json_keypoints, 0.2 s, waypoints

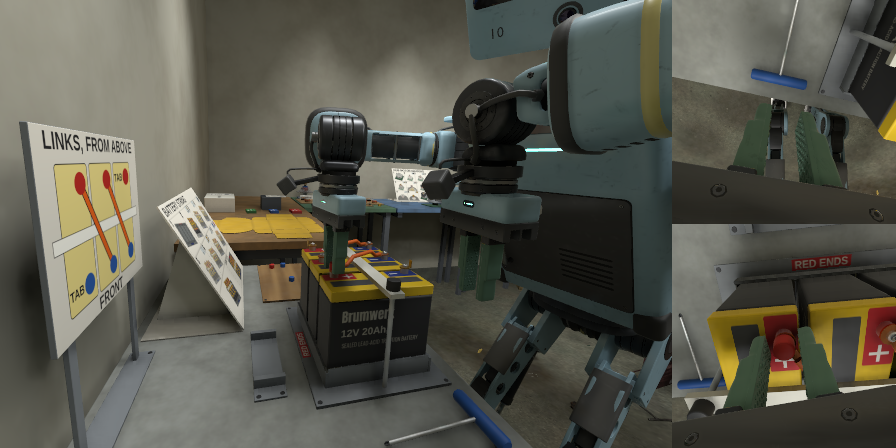R 518 -98 184, 0 0 -100, -3 -100 0, 25. L 416 106 209, -5 0 -100, -16 -99 1, 22. Base. Camera 751 364 352, -44 -88 -19, -90 44 5
{"right": {"points": [518.5, -97.9, 304.3, 519.0, -75.7, 184.3, 517.9, -120.5, 184.3]}, "left": {"points": [422.0, 106.0, 328.5, 412.8, 84.9, 208.9, 419.5, 126.1, 208.4]}, "base": [0.0, 0.0, 0.000]}

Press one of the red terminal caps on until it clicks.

{"right": {"points": [518.5, -97.8, 304.2, 519.1, -72.6, 184.1, 517.9, -123.2, 184.2]}, "left": {"points": [422.3, 106.0, 328.2, 412.8, 84.9, 208.6, 419.5, 126.2, 208.1]}, "base": [0.2, 0.0, 0.000]}
